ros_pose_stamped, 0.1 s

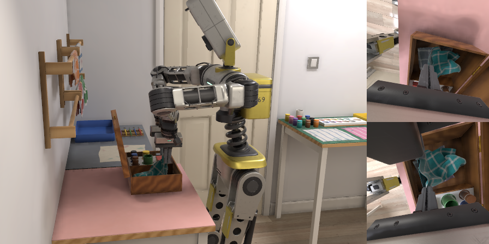R 276 -144 128, 2 18 -98, 100 0 2, 2. L 276 -55 124, 2 -19 -98, 100 0 3, 2. Base. Camera 572 1535 716, -22 -94 -25, -98 22 2
right_pose: {position: {x: 0.2758, y: -0.1436, z: 0.1285}, orientation: {x: -0.703, y: -0.705, z: -0.071, w: 0.059}}
right_gripper: {position: 0.0022}
left_pose: {position: {x: 0.2759, y: -0.0549, z: 0.1236}, orientation: {x: 0.706, y: 0.702, z: -0.058, w: 0.076}}
left_gripper: {position: 0.0018}
base: {forward: 0.0000, left: 0.0000, turn_left: 0.000}

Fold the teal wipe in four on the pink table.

right_pose: {position: {x: 0.2771, y: -0.1435, z: 0.1304}, orientation: {x: -0.703, y: -0.705, z: -0.071, w: 0.059}}
right_gripper: {position: 0.0049}
left_pose: {position: {x: 0.2770, y: -0.0549, z: 0.1256}, orientation: {x: 0.706, y: 0.701, z: -0.058, w: 0.076}}
left_gripper: {position: 0.0000}
base: {forward: -0.0002, left: -0.0001, turn_left: 0.000}
